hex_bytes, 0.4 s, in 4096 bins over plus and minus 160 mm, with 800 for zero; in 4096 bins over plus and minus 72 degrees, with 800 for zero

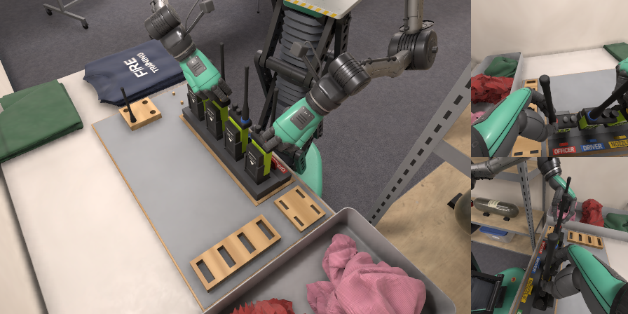R -37 555 665, 32 87 37, 50 18 -85, 17, tips 15 32 125, 23 63 125, 6 64 125, -10 40 66, -22 39 60. L 84 555 502, -25 87 42, 65 -17 74, 16, tips 15 -32 125, 24 -63 126, 7 -64 125, -10 -40 66, -22 -39 59. Base. Camera 786, 0 79 62, 100 0 0

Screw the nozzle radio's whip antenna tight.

8158257F59FF73D41DFFF8028027F68017BE8017FF7FC8048008008008008008007FF80980697F884522FFF8027E07FA80681A7FB7F3815803800800800800800800800800800
